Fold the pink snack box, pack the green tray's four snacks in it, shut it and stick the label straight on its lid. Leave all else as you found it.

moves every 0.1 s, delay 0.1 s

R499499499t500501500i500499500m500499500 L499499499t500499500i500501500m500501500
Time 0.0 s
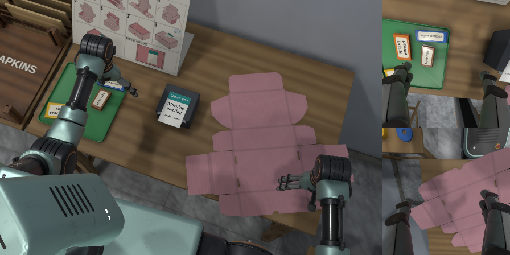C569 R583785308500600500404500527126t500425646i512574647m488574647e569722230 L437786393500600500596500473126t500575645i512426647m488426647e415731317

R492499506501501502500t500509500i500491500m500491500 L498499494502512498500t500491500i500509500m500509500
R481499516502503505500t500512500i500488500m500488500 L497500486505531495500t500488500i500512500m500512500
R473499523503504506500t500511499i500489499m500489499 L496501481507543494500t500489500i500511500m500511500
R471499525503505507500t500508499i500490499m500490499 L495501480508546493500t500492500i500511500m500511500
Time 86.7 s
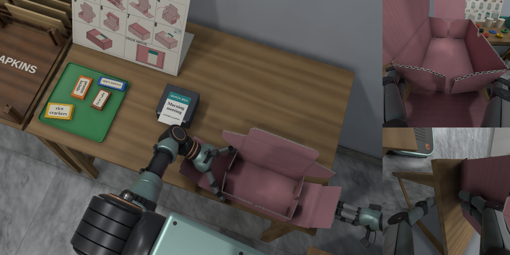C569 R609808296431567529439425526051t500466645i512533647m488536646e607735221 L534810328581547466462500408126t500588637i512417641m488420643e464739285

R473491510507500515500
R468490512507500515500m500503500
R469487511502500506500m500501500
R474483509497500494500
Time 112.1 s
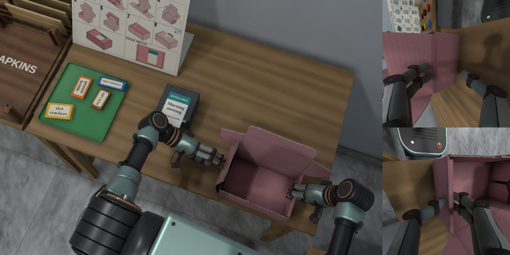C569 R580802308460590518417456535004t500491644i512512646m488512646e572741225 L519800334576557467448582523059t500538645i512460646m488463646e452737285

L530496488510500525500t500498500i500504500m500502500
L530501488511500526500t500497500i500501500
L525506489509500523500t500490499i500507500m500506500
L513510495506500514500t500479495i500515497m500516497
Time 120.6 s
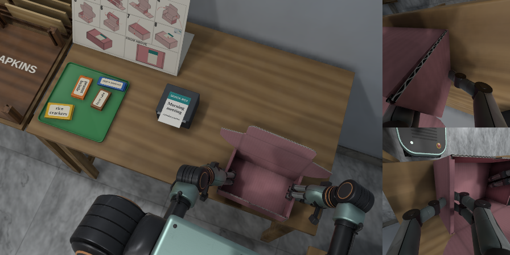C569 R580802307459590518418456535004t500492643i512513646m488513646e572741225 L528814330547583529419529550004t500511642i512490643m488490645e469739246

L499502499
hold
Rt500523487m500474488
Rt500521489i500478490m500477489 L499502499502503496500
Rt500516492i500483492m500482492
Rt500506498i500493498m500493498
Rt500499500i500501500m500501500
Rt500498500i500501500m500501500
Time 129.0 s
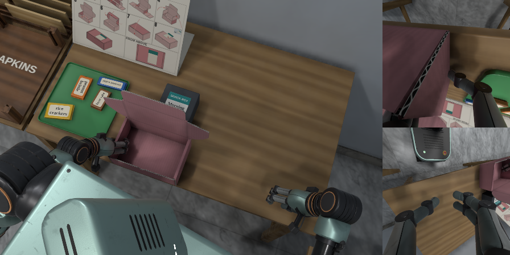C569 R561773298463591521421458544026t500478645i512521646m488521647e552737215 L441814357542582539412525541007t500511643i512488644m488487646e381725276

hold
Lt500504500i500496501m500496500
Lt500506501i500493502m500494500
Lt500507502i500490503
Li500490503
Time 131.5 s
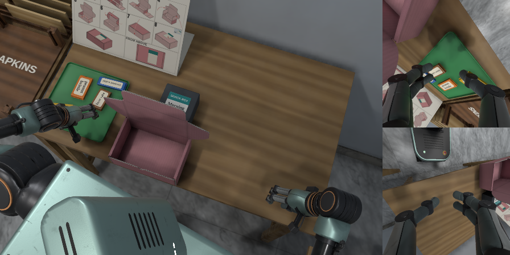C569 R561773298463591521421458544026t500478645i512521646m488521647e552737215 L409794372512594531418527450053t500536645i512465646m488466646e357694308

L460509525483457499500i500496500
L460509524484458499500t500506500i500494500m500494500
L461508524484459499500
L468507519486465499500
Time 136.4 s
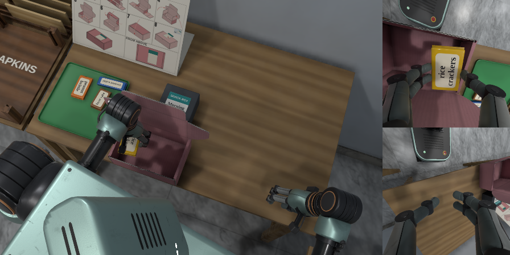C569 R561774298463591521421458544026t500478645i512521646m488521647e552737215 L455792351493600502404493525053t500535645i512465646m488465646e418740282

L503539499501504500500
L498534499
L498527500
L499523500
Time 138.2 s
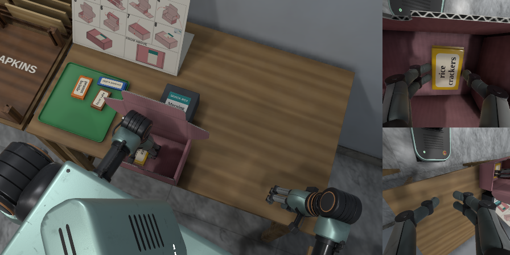C569 R561773298463591521421458544026t500478645i512521646m488521647e552737215 L458814351494600503407493535062t500540646i512461646m488461646e424741281

L498445500i500499500m500499500
L492438500i500504500m500505500
L477450502499499500500i500505500
L459474505
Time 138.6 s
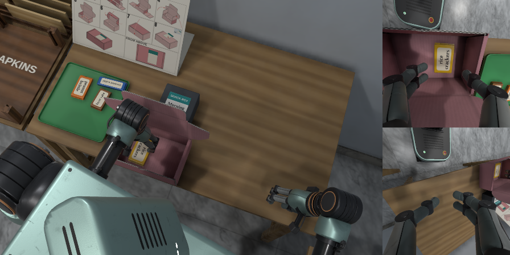C569 R561774298463590521421457544026t500478645i512521646m488521647e552737215 L455790351493600503407493535065t500540646i512458647m488458647e418740281

L446491508499500499500
L442498510499500498500
L445499510499499498500
L445500512
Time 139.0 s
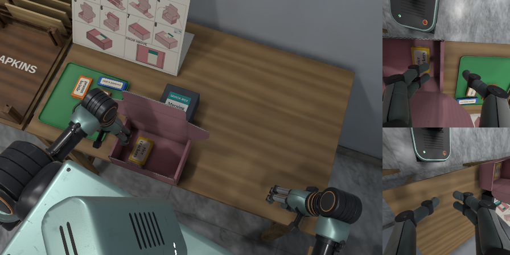C569 R561773299463591521421458544026t500478645i512521646m488521647e552737215 L432788355495600502406495534063t500540646i512460647m488460647e384728294

L447501516499499499500
L455505530
L466508545500500498500
L476510554500500498500
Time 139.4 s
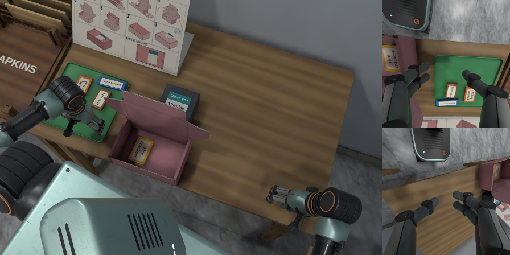C569 R561773298463591521421458544026t500478645i512521646m488521647e552737215 L414791368497600501406497533063t500540646i512460647m488460647e369711307

L480511558
L483511558
L484511558501499500500
L486510552
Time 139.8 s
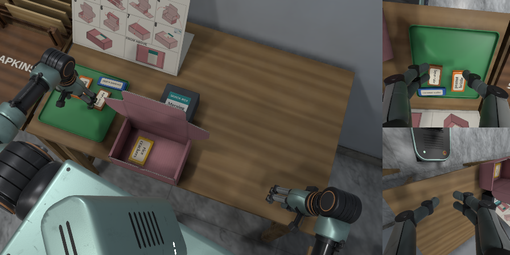C569 R561773299463591521421458544026t500478645i512521646m488521647e552737215 L406796393499600500405498532063t500540646i512460647m488460647e382719320

L487509547500500500500
L489508540
L494504523
hold
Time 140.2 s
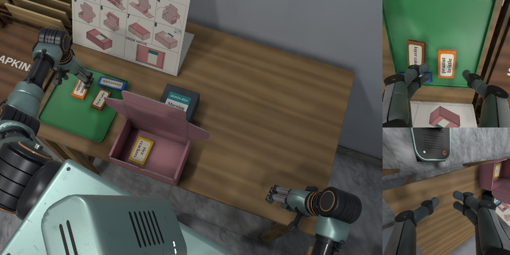C569 R561774299463591521421458544026t500478645i512521646m488521647e552737215 L402799410499600500405500532063t500540646i512460647m488460647e396719334

hold
L501499497501500500500
hold
hold
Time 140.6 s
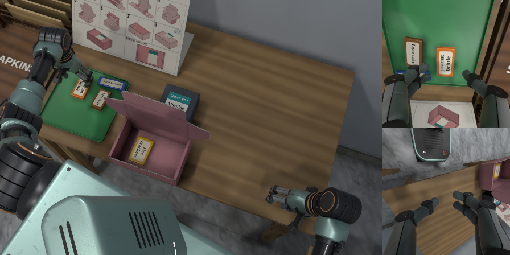C569 R561773298463591521421458544026t500478645i512521646m488521647e552737215 L402799410499600501405499532063t500540646i512460647m488460647e396719333

L502511500
L502523499500500499500
L502525499
L501522499500500500500
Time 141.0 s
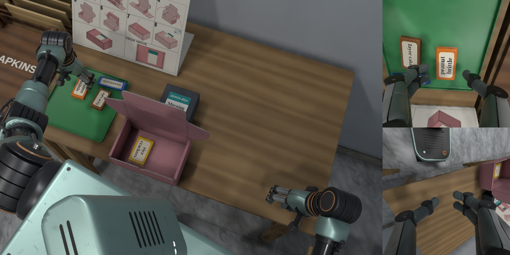C569 R561773299463591521421458544026t500478645i512521646m488521647e552737215 L402807410500600500405500532063t500540646i512460647m488460647e401720335

L501519499
L501516499
L501508499500500500500
L500502499
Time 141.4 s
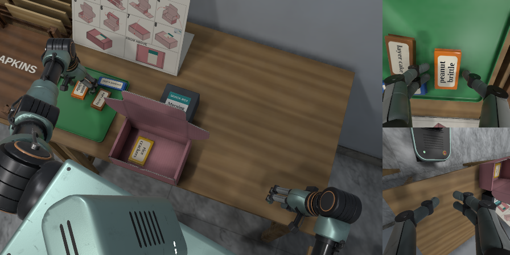C569 R561773299463591521421458544026t500478645i512521646m488521647e552737215 L403814410500600500405500532063t500540646i512460647m488460647e406719339

hold
Lt500496500i500504500m500504500
Lt500488500i500512500m500512500
Li500512500m500512500
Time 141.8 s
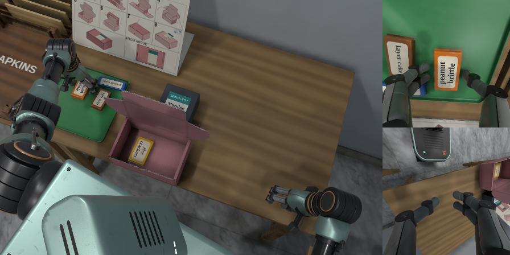C569 R561773298463591521421458544026t500478645i512521646m488521647e552737215 L403814410500600500405500532055t500536646i512464647m488463647e407719339

Lt500497500i500502500m500503500
Lt500494499i500505499m500505499
Lt500488497i500509498m500508498
Lt500487497i500510498m500510498
Lt500486497i500512498m500511498
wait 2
L500483498
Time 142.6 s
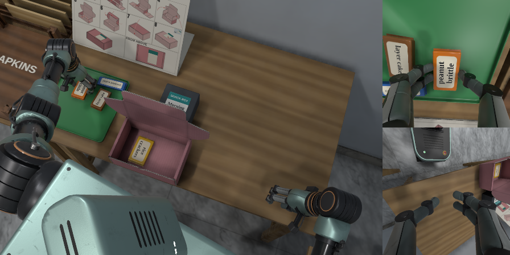C569 R561773299463591521421458544026t500478645i512521646m488521647e552737215 L403814410500600500405500532045t500531646i512469647m488469647e406719339

L502468494
L505469481
L510479467500500499500
L513484459499500498500
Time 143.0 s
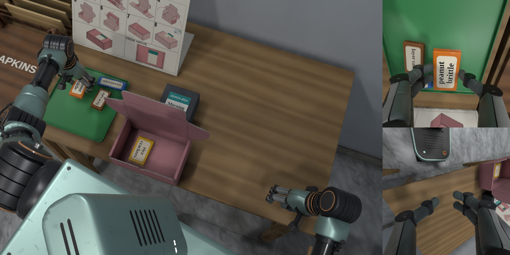C569 R561773299463591521421458544026t500478645i512521646m488521647e552737215 L405803403500600500405500532045t500531646i512469647m488469647e393721327

L516483452
L518482445499500498500
L519481441499500497500
L519481441
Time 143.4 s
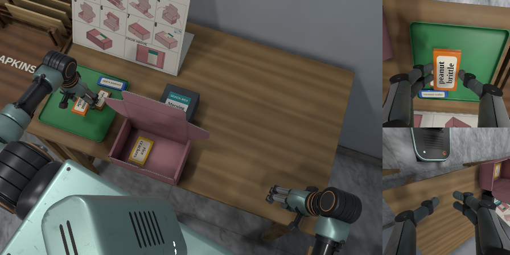C569 R561774299463591521421458544026t500478645i512521646m488521647e552737215 L411797385502600500405501532045t500531646i512469647m488469647e381719316

L521481442498501497500
L525483447
L537487454498500497500
L548491466499500497500
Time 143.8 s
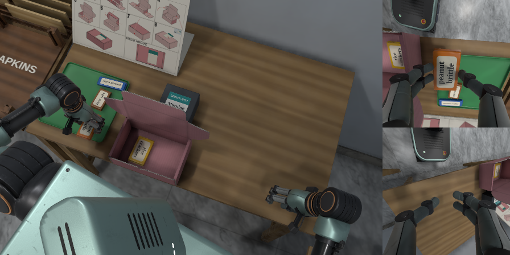C569 R561773298463591521421458544026t500478645i512521646m488521647e552737215 L422790359505600498406505533045t500531646i512469647m488469647e368711304

L556495477499500497500
L560497483499501497500
L562498486498501497500
L562498486498501497500
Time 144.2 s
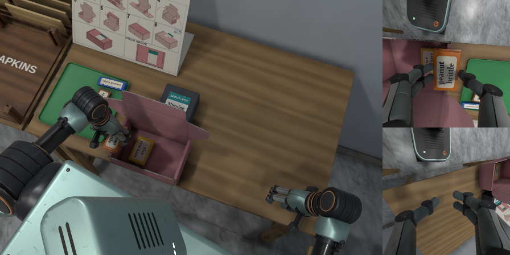C569 R561773299463591521421458544026t500478645i512521646m488521647e552737215 L443789352509600497406509534045t500531646i512469647m488469647e384728294

L562499486499500497500
L557502487499500497500
L550512488500500499500
L539525491501501501500
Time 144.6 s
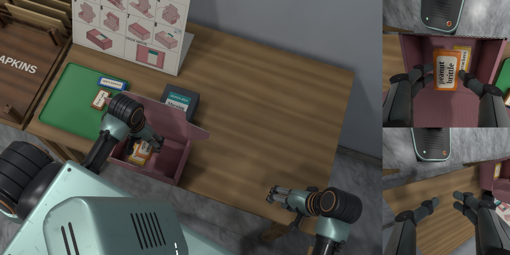C569 R561774298463591521421458544026t500478645i512521646m488521647e552737215 L471791346513599495407513534045t500531646i512469647m488469647e424741280

L522536494501501503500
L508539498502500504500
L500536499
L499529499501500502500
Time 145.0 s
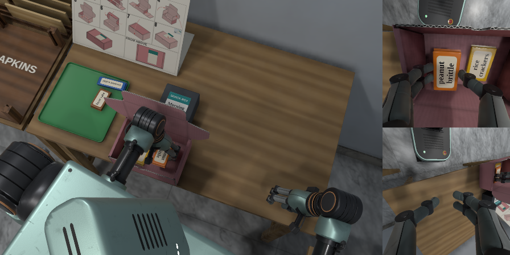C569 R561774298463591521421458544026t500478645i512521646m488521647e552737215 L477804344508600497407509535045t500531646i512469647m488469647e434740277

L498524500
L499518500t500490498i500508499m500507499
L499510499t500497500i500502500m500502500
Lt500501500i500499500m500499500
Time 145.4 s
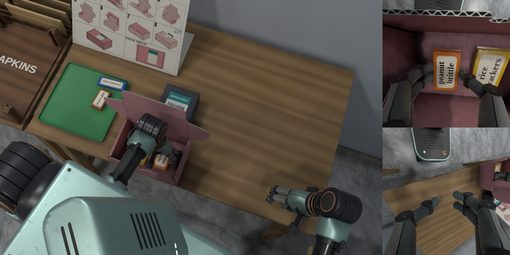C569 R561774298463591521421458544026t500478645i512521646m488521647e552737215 L477814344506600497407507535045t500531646i512468647m488468647e434740278

L499501499t500503500i500498500m500498500
Lt500504500i500497500m500497500
Lt500504500i500497500m500497500
Lt500505501
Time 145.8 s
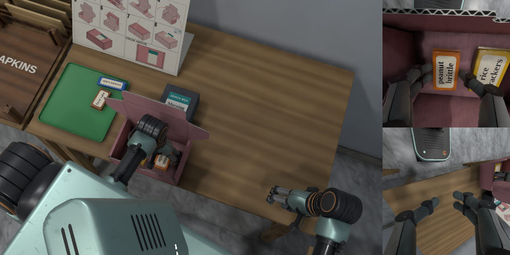C569 R561774298463591521421458544026t500478645i512521646m488521647e552737215 L477814344506600497407507535049t500532645i512465647m488465647e434740278

Lt500505501i500499500m500499500
L498494499500500499500t500506501
L498472500499500497500t500507501
L497449501499500495500t500503500
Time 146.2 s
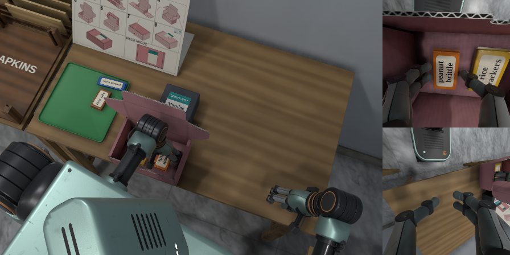C569 R561774298463591521421458544026t500478645i512521646m488521647e552737215 L477812344507600497407508535055t500536646i512464647m488464647e434740278

L492439501498500495500t500500499
L483445501498500496500m500501500
L464466506499501498500t500499500
L446486510500501500500t500502500i500498499m500498499
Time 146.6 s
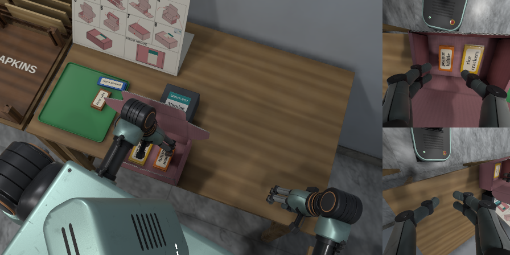C569 R561774298463590521421457544026t500478645i512521646m488521647e552737215 L472789345514599496407514535056t500537645i512464647m488464647e428741278

L437497512500501502500
L435500513500501502500i500498500m500498500
L437501512500502502500
L438500511501502502500
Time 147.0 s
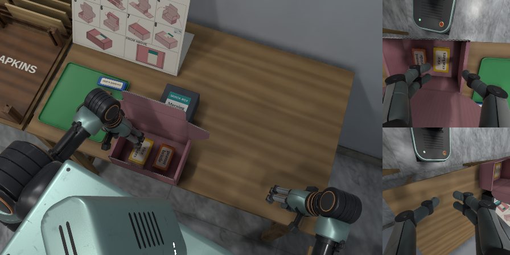C569 R561773299463591521421458544026t500478645i512521646m488521647e552737215 L443788352511599496408511537060t500539645i512462647m488462647e387730293

L437500511501501503500
L440501514501501503500
L444504524501502502500
L452508535501502502500
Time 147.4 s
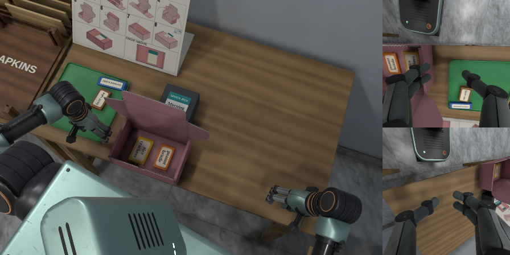C569 R561773298463591521421458544026t500478645i512521646m488521647e552737215 L418789359507600497408508539060t500539645i512462647m488462647e363704307

L466512547502501503500
L481514554502501503500
L497515557502502503500
L511514556501502503500
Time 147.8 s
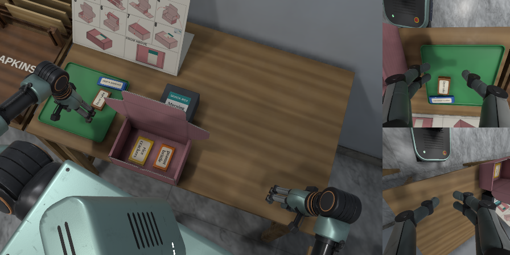C569 R561773298463591521421458544026t500478645i512521646m488521647e552737215 L409796382504600499409504541060t500539645i512462647m488462647e374714314

L529511549501501503500
L538508539501501503500
L528503521
L511500506501501502500
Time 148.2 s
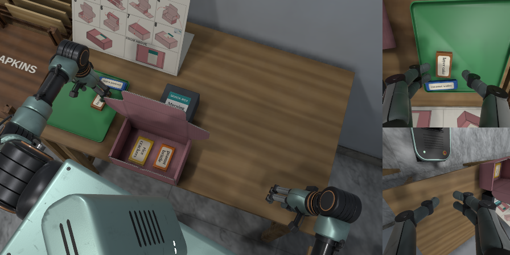C569 R561774299463591521421458544026t500478645i512521646m488521647e552737215 L420800398501600499409502542060t500539645i512462647m488462647e394725323

L501499499
hold
L501502499501500500500
L503512500
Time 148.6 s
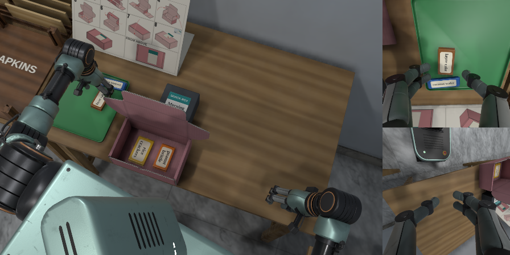C569 R561773298463591521421458544026t500478645i512521646m488521647e552737215 L421800398500600500409500542060t500539645i512462647m488462647e398726324

L504522500
L504523500501500500500
L502520500
L501518500
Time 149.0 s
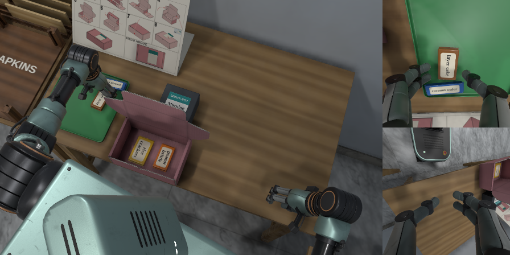C569 R561774299463591521421458544026t500478645i512521646m488521647e552737215 L422808399500600500409500542060t500539645i512462647m488462647e402728324

L500515500
L500508499
hold
hold
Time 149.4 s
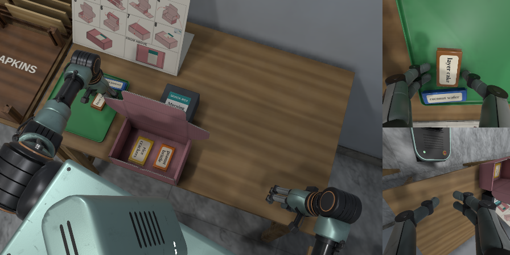C569 R561773299463591521421458544026t500478645i512521646m488521647e552737215 L422814399500600501409500542060t500539645i512462647m488462647e406728325

Lt500495500i500505500m500505500
Lt500488500i500512500m500512500
Lt500496500i500503500m500503500
Lt500498500i500503500m500503500
Lt500499500i500502500m500501500
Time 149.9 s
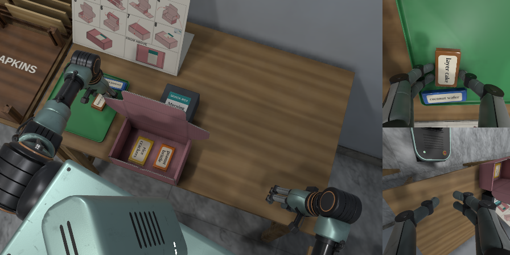C569 R561773298463591521421458544026t500478645i512521646m488521647e552737215 L422814399500600501409500542045t500532645i512469647m488470647e406728325

Lt500493499i500506499m500506499
Lt500496500i500505500m500504500
Li500502499m500502499
Lt500493499i500506499m500506499
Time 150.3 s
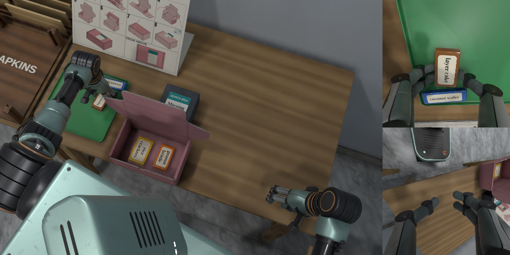C569 R561773299463591521421458544026t500478645i512521646m488521647e552737215 L422814399500600501409500542042t500530646i512471647m488471647e406728325

Lt500488497i500509498m500510498
Lt500487496i500510498m500510498
Lt500486496i500511498m500511498
hold
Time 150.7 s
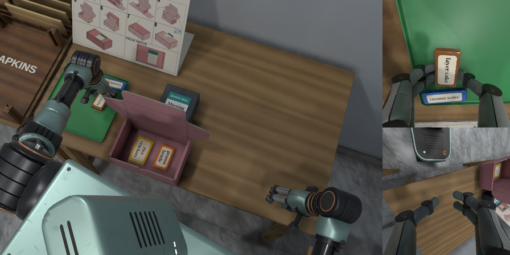C569 R561773299463591521421458544026t500478645i512521646m488521647e552737215 L422814399500600501409500542040t500529645i512472647m488472647e406728325

hold
L499483498i500511497m500511497
L495467495
L480465483501499500500
